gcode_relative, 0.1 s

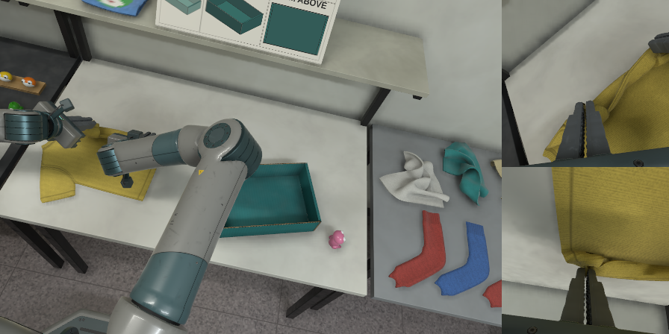R 722 -44 802, 76 -1 -64, 0 100 -2, 4. L 697 132 833, 68 -12 -72, -44 -85 -27, 4. Base. Camera 96 -346 1745, 54 -2 -84, 19 -97 14

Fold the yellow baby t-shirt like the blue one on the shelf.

T1 G91 G1 X-1.2 Y0.2 Z-1.5 A0.0 B0.0 C0.0 S5.5
T2 G91 G1 X-3.4 Y-0.1 Z-3.5 A0.0 B0.0 C0.0 S5.6
